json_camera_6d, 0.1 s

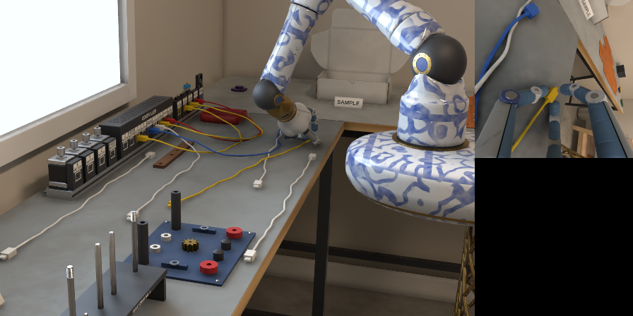R 197 -62 1867, 49 35 80, 87 -28 -41, 24, tips 0 -19 146, 18 10 147, -17 11 147. Base. Camera 527, 2 -95 -31
{"arm": {"position": [0.197, -0.062, 1.867], "rotation": [-0.080, -0.892, 0.446, 0.867, -0.283, -0.411], "gripper": 0.024, "thumb": [0.000, -0.019, 0.146], "index": [0.018, 0.010, 0.147], "middle": [-0.017, 0.011, 0.147]}, "base": [0.000, 0.000, 0.000]}

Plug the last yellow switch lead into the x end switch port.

{"arm": {"position": [0.198, -0.059, 1.867], "rotation": [-0.079, -0.889, 0.451, 0.864, -0.286, -0.414], "gripper": 0.027, "thumb": [0.000, -0.023, 0.147], "index": [0.018, 0.010, 0.147], "middle": [-0.019, 0.010, 0.147]}, "base": [0.000, 0.000, 0.000]}
